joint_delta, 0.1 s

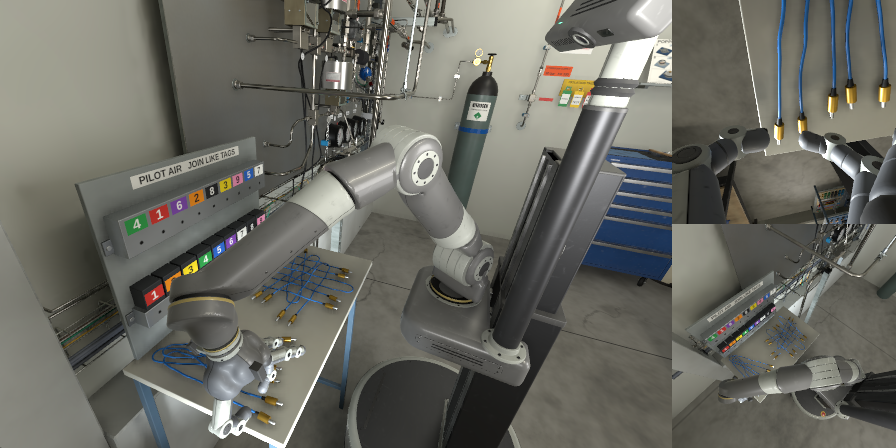R joints -58 38 -3 86 -20 82 122, 366 468 771, -14 -17 -98, -1 -98 17, 31, tips 0 -28 158, 30 125 157, 0 27 160, -30 125 157. Torso joints 561. Camera 97 750 1353, 36 -82 -45, -90 -43 6

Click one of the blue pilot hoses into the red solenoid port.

R500509501505507483506493t500504500i500500499m500495500r500500499
